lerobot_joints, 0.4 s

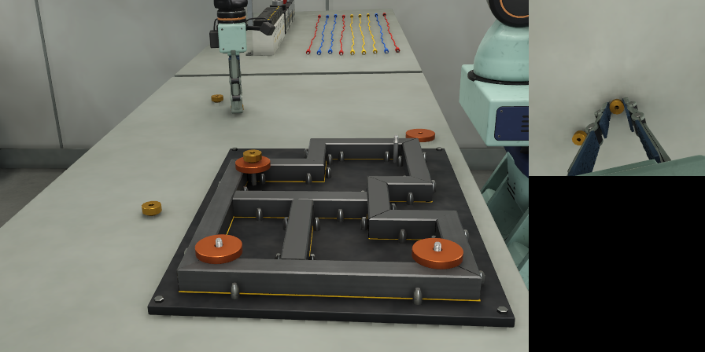R joints 8 51 -24 79 23 55 -46, 576 -228 874, 0 0 -100, -15 99 0, 29. Torso joints 348. Base. Camera 328 1170 1251, 13 -92 -37, -99 -12 -5
{"j1.pos": 7.9, "j2.pos": 50.7, "j3.pos": -24.1, "j4.pos": 78.7, "j5.pos": 22.8, "j6.pos": 55.4, "j7.pos": -45.9, "grip.pos": 21, "t1.pos": 348.2, "forward.pos": 0.0, "left.pos": 0.0, "turn_left.pos": 0.0}

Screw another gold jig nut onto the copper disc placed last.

{"j1.pos": 4.9, "j2.pos": 40.8, "j3.pos": -23.5, "j4.pos": 83.6, "j5.pos": 17.9, "j6.pos": 59.0, "j7.pos": -51.1, "grip.pos": 0, "t1.pos": 348.3, "forward.pos": 0.0, "left.pos": -0.1, "turn_left.pos": 0.0}
